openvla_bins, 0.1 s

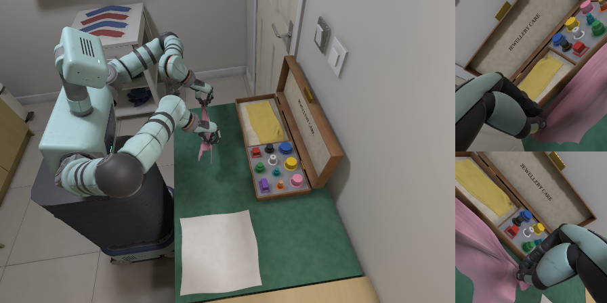R -59 -38 906, 7 60 80, 99 -14 3, 0, tips 11 27 104, 15 37 103, 3 43 104. L -83 -190 1024, 7 60 80, -99 14 -2, 0, tips 12 -27 104, 17 -37 104, 4 -39 105. Base. Camera 883, -7 -60 -80

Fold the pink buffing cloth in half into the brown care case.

128 127 128 128 128 128 0 128 128 128 128 128 128 128 128 128 128 127 129 128 128 128 0 128 128 128 128 128 128 128 128 128 128 148 128
